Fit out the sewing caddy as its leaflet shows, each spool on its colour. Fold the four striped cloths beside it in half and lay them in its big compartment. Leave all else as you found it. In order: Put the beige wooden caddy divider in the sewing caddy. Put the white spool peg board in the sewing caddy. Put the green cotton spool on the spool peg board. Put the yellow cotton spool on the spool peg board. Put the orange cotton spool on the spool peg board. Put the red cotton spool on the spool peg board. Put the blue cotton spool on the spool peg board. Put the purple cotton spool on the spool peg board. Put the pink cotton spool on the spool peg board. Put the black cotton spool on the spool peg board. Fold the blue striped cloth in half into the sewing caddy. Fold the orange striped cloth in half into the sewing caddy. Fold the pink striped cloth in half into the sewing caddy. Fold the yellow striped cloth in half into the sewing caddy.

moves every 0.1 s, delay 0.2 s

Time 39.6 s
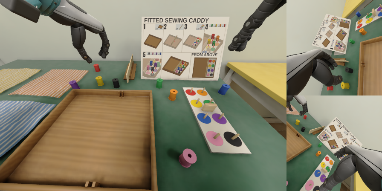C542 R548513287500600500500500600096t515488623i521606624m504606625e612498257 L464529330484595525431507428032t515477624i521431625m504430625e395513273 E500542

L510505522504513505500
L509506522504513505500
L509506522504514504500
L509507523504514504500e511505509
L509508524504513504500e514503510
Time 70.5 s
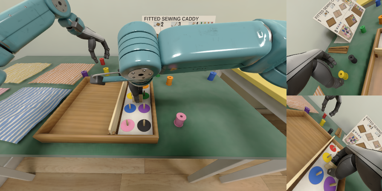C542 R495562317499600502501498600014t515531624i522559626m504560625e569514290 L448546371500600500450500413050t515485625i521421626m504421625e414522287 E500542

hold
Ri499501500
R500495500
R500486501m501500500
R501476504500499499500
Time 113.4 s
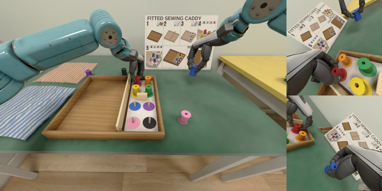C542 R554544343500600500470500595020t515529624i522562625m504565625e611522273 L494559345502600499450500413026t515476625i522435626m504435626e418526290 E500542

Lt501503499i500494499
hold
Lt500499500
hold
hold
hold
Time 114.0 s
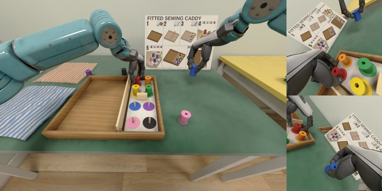C542 R554544343500600500470500595020t515529624i522562625m504565625e611522273 L494559345502600499450500413039t515480624i522426625m504427626e418526290 E500542

L500499500
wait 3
R494500497 L500491500t500504500i499496500m500496500e501492499
R488500493500499500500 L500482500e502487498
R481499489500498500500 L496472501
R477499487500497500500 L491469503500499500500
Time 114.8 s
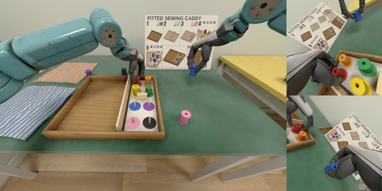C542 R552544342500600500469500595020t515529624i522562625m504565625e611521273 L494556345502600499450500413042t515481624i521425625m504425626e418523289 E500542

R475500486500497500500 L480478507500496501500
R474500486500497500500 L470491511500495501500
R473500487501497500500 L463499513500494500500
R474500487501497500500 L462501513500494500500
R475500486500497501500 L463501513500494501500e483501493
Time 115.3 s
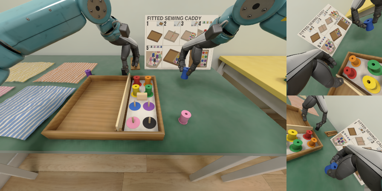C542 R540544335500600500465500594020t515529624i522562625m504565625e607520276 L484545348502600499455500411046t515484624i521423625m504423626e414520287 E500542

R475500486500497501500 L464501513500494501500e485500493
R474500486500497500500 L464501513501494500500e485501493
R474500486500497500500 L463502513501494500500
R475501486 L463502513500494501500
R475501486500498500500 L464502513500494501500
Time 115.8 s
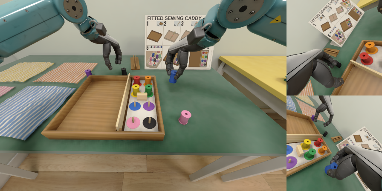C542 R526544328500600501460499591020t515529624i522562625m504565625e601517280 L464546355501600500465500406046t515484624i521423625m504423626e406522283 E500542

R475500486500497500500 L463501513500494500500
R474499486500497500500 L463501513500494500500
R474499486500497500500 L463501513500494501500
R474500486500497500500 L464502513500494501500
R475500486500497500500e483492505 L464502513500494501500e496500497
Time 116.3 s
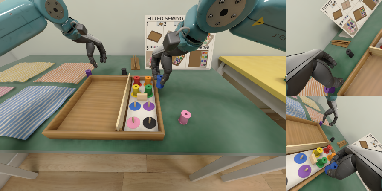C542 R512545320500600501455499589020t515529624i522562625m504565625e592515284 L444547362501600499476500403046t515484624i521423625m504423626e401524281 E500542

R475500486500497501500e482491504 L465503513501494501500e496499497
R475501486500497501500 L471512510501495500500e494504498
R475503486501498500500 L479522507500497500500
R479508489500499500500 L488529504
R484511491500499500500 L496528502
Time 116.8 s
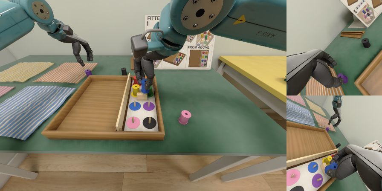C542 R499544313499600502451498587020t515529624i522562625m504565625e582511286 L427551368500600500486500401046t515484624i521423625m504423626e398525280 E500542

R490511493 L500524500
R493510495 L500518500
R496506498t502509498 L500509500
hold
hold
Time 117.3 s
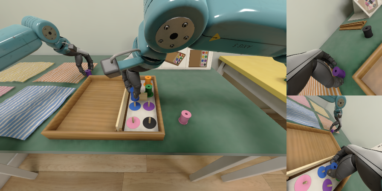C542 R492550308500600502450498587020t515529624i522562625m504565625e578512288 L425563369500600499486499401046t515484624i521423625m504423626e396531279 E500542

hold
hold
R500501501499500500500 Lt500494500i500505500m500506500
R500502502498500499500
R500503502498500499500 Lm500506500
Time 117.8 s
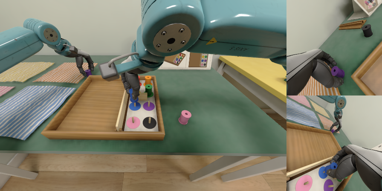C542 R492550308500600502450498586020t516529625i522562625m504565625e578512288 L425563369500600500486500401046t515484624i521423625m504423626e396531279 E500542

R500503501 Lt500496500i500505500m500506499
R500503500 Lt500496500m500506500
R500504500 Li500504500m500505500
R500505500500501500500 Lt500496500i500504500m500505500
R500506500500502500500 Lt500496500i500504500m500505500
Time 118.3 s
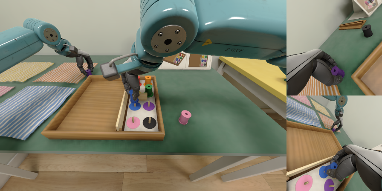C542 R492552309501600500450500587020t516529625i522562625m504565625e577513288 L425563369500600500486500401029t515476624i521431625m504433625e396531279 E500542

R500507500500503500500 Lt500496500i500504500m500505500
R500508500500503500500 Lt500501500i501505500m500500499
R500508500500503500500 Lm500500499
R500508500500504500500t500509498 Lt500498499i501500500m500502499
R500507500500503500500 Lt500491498i500501499m500504499
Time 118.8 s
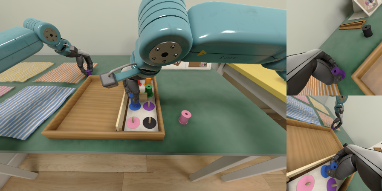C542 R492555309500600500454500589020t516529625i522562625m504565625e577514289 L425563369500600500486500401024t515475625i521436626m504436625e396531279 E500542

R500506500500502500500 Lt501488498i499503499m500505500
R500505500 Lt500493499i499502499m500503499
R500504500 Lt500493499i499503499m500504499
Lt500493498i500505499
Lt500491498m501505498
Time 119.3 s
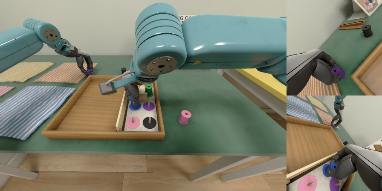C542 R492558309500600500457501590020t515529625i522562625m504565625e576515289 L425563369500600500486500401022t516473624i521435625m504437626e396531279 E500542

hold
hold
Rt500505499i500498500m500498500
Rt501500500i500499500m500499500 Lt500490498
Rt500499500i500501500m500501500
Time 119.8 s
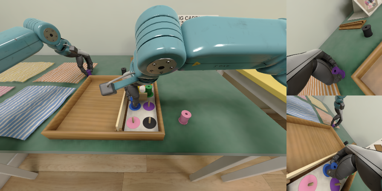C542 R492559309500600500457501590020t515529625i522563625m504565625e576515289 L425563369500600500486500401022t516473624i522436625m504437625e396531279 E500542

Rt500498500i500502500m500502500 Li499505498
Rt500498500i500503500m500503500
Rt500497500i500503500m500503500 Lt500489497
Rt500495500i500507500m500505500 Lm500505498
Rm500503500
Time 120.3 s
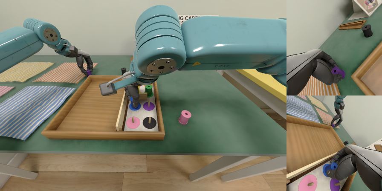C542 R492559309500600500457501590026t516526625i522566626m504568625e576515289 L425563369500600500486500401021t516473624i521436625m504437625e396531279 E500542

Rt500498500i499504500
Li500506499m500506498
hold
Lt501488497
hold
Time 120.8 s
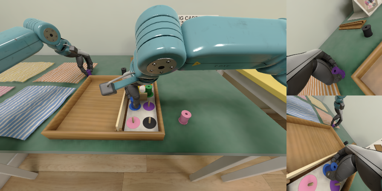C542 R492559309500600500457501590034t515522625i521571626m504571625e576515289 L425563369500600500486500401021t516473624i521436625m504437625e396531279 E500542

hold
hold
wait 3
R500494500t500496500i500504500m500504500 L500491500
R500488500t500493500i500507500m500507500 L500480500
R500482500m500506500 L501469499
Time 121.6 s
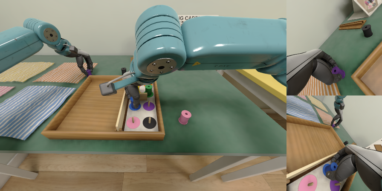C542 R492558309501600500457501590034t515522625i521571626m504571625e576515289 L425563369500600499486499401021t516472624i521436625m504437625e396530279 E500542

R501478500 L502464499
R504478499 L509467493500501500500t499491498i499504499e505482499
R508480498 L518474487500502500500t498493499i499502499
R514487495500498500500 L526486481500503500500
R520494494 L531495478500504500500
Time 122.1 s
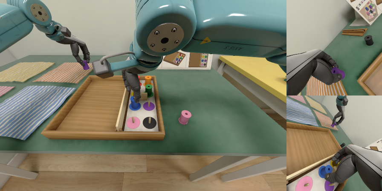C542 R493548309500600500457501590047t515516625i521578626m504578625e577510287 L428547367500600500485500401019t517472624i521438625m503437626e399522279 E500542

R523499493500497500500 L533500476500505501500t499492498
R523500492500497500500 L534500475500505500500t499490497m501507497
R523501493500497500500 L533500475500505500500t499489497i500502499e497498497
R523501493 L532500476500505500500i500503499e500496499
R523501493500498500500 L533500476500505500500m501508497e502495500
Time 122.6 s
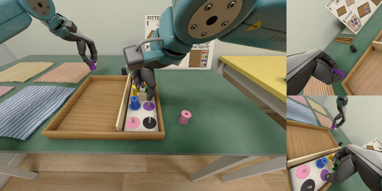C542 R504546305500600500453500588047t515516625i521578626m504578625e589512284 L444544355499600501477500403020t516472624i521438625m504437626e396522277 E500542

R522501493499497500500 L534500476499505499500
R522501493499497500500 L534500476499504499500
R523501493500497500500 L533500476500504500500
R523501493500497500500 L533499475500505500500
R523501493500497500500e521505485 L533499475500505500500
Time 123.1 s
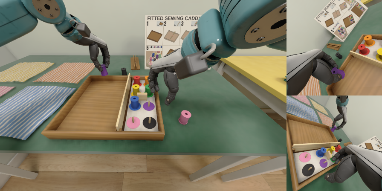C542 R516546302500600500449500586047t515516625i521578626m504578625e602515278 L462545342500600500469500405019t516472624i521438624m504437626e399520278 E500542

R522501493e521504484 L534500476500505500500
R523501492500498499500e522505483 L534500476500505500500
R523502493500497500500 L533500476499505500500
R521505494500497500500 L533500476499504500500e516492506
R516511495 L533499476500504500500e519490506
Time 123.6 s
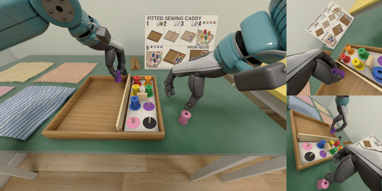C542 R528547298500600500445500583047t515516625i521578626m504578625e614519270 L480544329499600501461501408019t516472624i521438624m504437626e406517282 E500542

R511517496499499500500 L533499475500505500500e521490506
R506522498 L533501476500505500500
R502523500 L533500477500505499500
R500521500 L528504479500504499500
R499519500 L523509484500503500500
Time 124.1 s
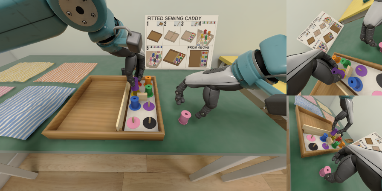C542 R535555296500600500443500582047t515516625i521578626m504578625e620525265 L498545316499600501453501412019t516472624i521438624m504437626e417513285 E500542

R500514500 L515512490
R500511500 L508513494
L502509498
hold
L500500500
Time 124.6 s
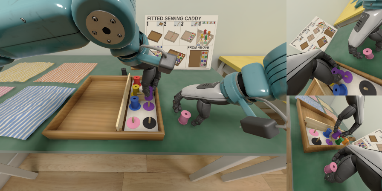C542 R535563296500600499443500582047t515516625i521578626m504578625e620529265 L507550310499600501450501413019t516472624i521438624m504437626e422514287 E500542

R500500500
Li500502500m500509496
Rt500508500i500494500m500495500 L501501500501500502500
L503502498502500506500
Ri500494500m500495500 L504502498503500506500
Rt500506500i500494500m500495500 L502502499
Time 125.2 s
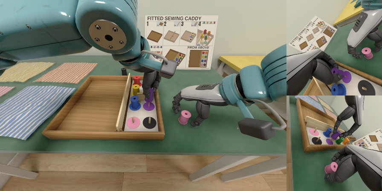C542 R535564296500600500443500582042t515519625i521576626m504576625e620529265 L507550310497600502450500413019t516472624i521438625m504437625e424513288 E500542

Rt500505500i500494500m500495500 L500503500500500501500
Rt500505500i500493500m500495500 L500504500
Rt500505500i500493500m500495500 L500504500
Rt500505500i500493500m500495500 L500505500
Rt500503500i500493500m500495500 L500507500e499500500
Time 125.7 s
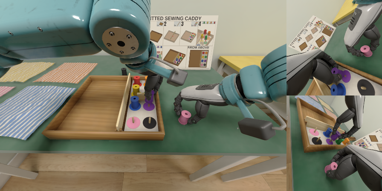C542 R535564296500600500443500582026t516527625i521567626m504569625e620529265 L507552309492600504450500413019t516472624i521438625m504437625e426513288 E500542

Rt500503499i500497499m500499500 L500508500
Rt500508497i500495498m500499499 L500508500
Rt501513496i500493497m500498498 L500508500
Rt501514496i500492497m500496498 L500507500
L500506500
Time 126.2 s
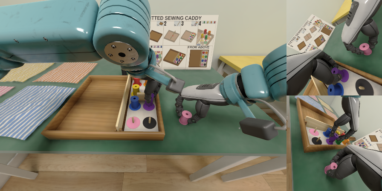C542 R535563296500600500443500582021t515528625i521562626m504565626e620529265 L507555309492600504450499413019t516472624i521438625m504437625e425513288 E500542

L500506500
L500505500
hold
L500501500
hold
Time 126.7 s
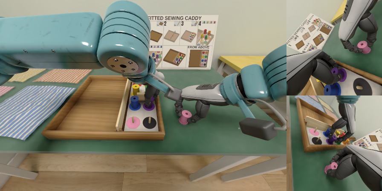C542 R535563296500600500443500582019t515530624i522562625m504565625e620529265 L507558309492600504450499413019t516472624i521438625m504437625e425515289 E500542

hold
Lt499495499i500501500m500504499
Lt501500500i500499500m500501500
Lt500501500m500499500
Lt500501500i500498500m500498500
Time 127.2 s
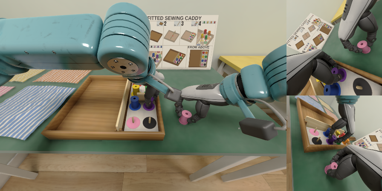C542 R535563296500600500443500582019t515530624i522562625m504565625e620529265 L507558309493600504450500413020t516473625i521438625m504437626e425515289 E500542

Lt499502500i500497500m500498500
Lt500503500i500497500m500497500
Lt499506499i500493500m500493499
Lt499504500
Li500495501
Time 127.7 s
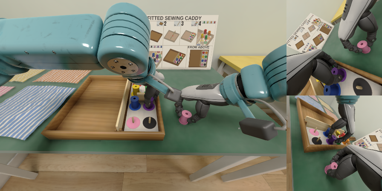C542 R535563296500600500443500582019t515530624i522562625m504565625e620529265 L507558309492600504450499413028t516476624i521434625m504432626e425515289 E500542

hold
hold
Li500499500
hold
L500499500
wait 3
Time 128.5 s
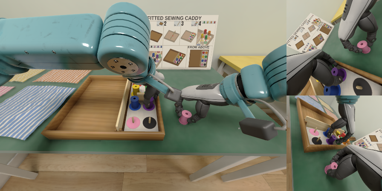C542 R535563296500600500443500582019t515530624i522562625m504565625e620529265 L507558309492600504450499413036t515479625i521428626m504428625e425515289 E500542

R500494500 L500491500t500505500i500495500m501495501
R500488500 L499481501i500494500
R500481500 L498472504
R500477500 L495469509500499500500m500498500
R500475500e498486499 L490478519500498499500
R499475500t502512497i499492498 L485491529500497499500
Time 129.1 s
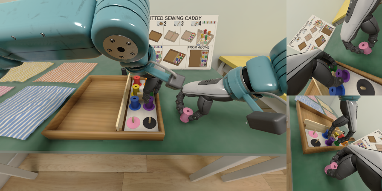C542 R535557296500600500443500582019t515530624i522562625m504565625e620526265 L507550310493600504450500413046t515483625i521422626m504423626e425511287 E500542

R495477500 L482499535499497499500
R490480499500501500500 L481501536499498499500e488506499
R483487498501502500500 L481502536500498499500
R477494497501503500500 L482501535500497499500
R475499498500503500500 L482501535500497499500
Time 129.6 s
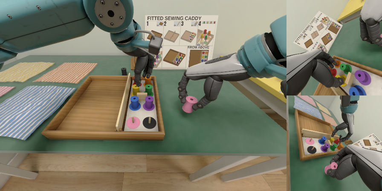C542 R532545296500600500443500582019t516530624i521562626m504565625e615518269 L498546326494600502454499411047t515484625i521422626m504422626e420514287 E500542

R475500498500503500500 L482501535500497498500
R475500497501503500500 L481501535500497498500
R475500497e475487512 L481501536500497499500
R475500498500502500500e475487511 L482501535500497499500
R475500497500503500500e474488511 L483501535500497499500
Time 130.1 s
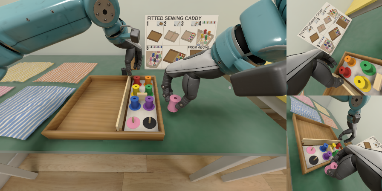C542 R519545294500600501448499585019t516530624i521562626m504565625e602512277 L489546345497600501459500409047t515484625i521422626m504422626e419518288 E500542

R475500497501503500500e473489510 L482501535500498499500
R475499497501503500500e473488508 L481501535500498499500
R475500498500503500500 L482502536500497499500
R475499498 L483503534501497499500
R476500497501502501500 L486512527501498499500
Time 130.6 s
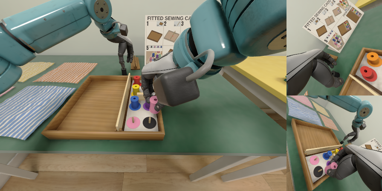C542 R507544293501600501452499588019t516530624i521562626m504565625e590507281 L480547362499600500462499407047t515484625i521422626m504422626e423520290 E500542

R476502497501503500500 L490523519
R481507498500502500500 L495530510500499500500e498512502
R487512499 L498529503
R493512499 L500524500
R496510499 L500518500
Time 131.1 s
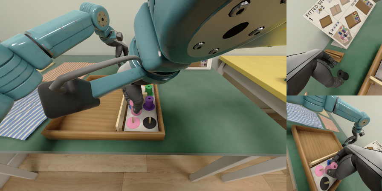C542 R494546291501600502456499590019t516530624i521562626m504565625e576504284 L473557374500600499466499406047t515484625i521422626m504422626e428526292 E500542

R498506500 L500510500
R499502500
hold
hold
R501501501499501501500 Lt500494500i500506500m500506500
